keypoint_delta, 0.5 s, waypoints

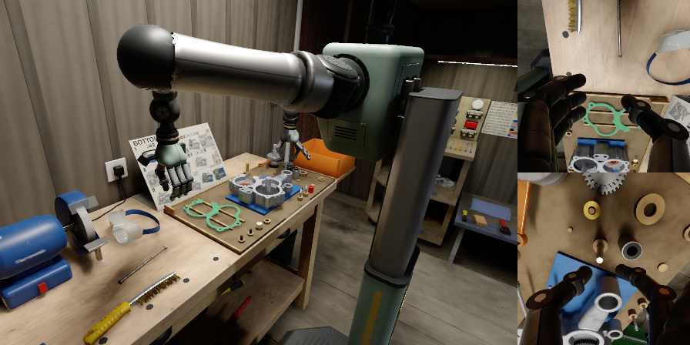R 165 507 1352, 1 100 -1, 99 -1 -12, 28, tips 0 -23 145, 23 102 129, 0 22 146, -23 102 129. L -236 400 761, 1 100 0, -79 1 61, 42, tips 0 31 144, 23 -30 146, 0 -29 146, -23 -29 146. Base. Camera 632, 2 40 92, 100 -4 0

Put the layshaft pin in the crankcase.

R497535503496499500505499499t500500500m500500500r500500500 L500500500497500503504500497t500501500i500500500m500500500r500500500 B500500500
